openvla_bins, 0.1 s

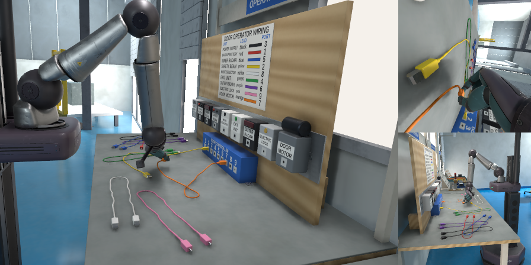R -138 102 1149, 49 50 71, -75 -18 64, 4, tips 15 33 124, 17 58 125, 7 45 63, -10 43 56, -22 42 51. Base. Camera 392, 6 -98 -21

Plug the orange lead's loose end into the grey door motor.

128 133 129 128 134 130 0 128 128 128 128 128 128 128 128 128 128 128 128 128 128 128 128 128 128
